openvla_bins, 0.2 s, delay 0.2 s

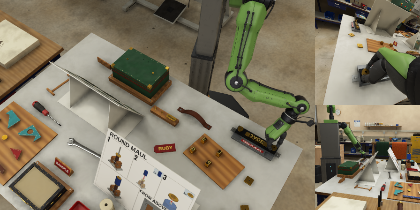R 521 186 1438, 9 76 65, -93 30 -22, 12, tips 16 27 125, 15 64 125, 6 45 63, -10 43 55. Base. Camera 2150, -1 -58 -81

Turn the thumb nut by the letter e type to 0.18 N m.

128 128 128 139 76 86 52 128 124 127 128 131 128 128 127 132 128 126 131 128 128 128
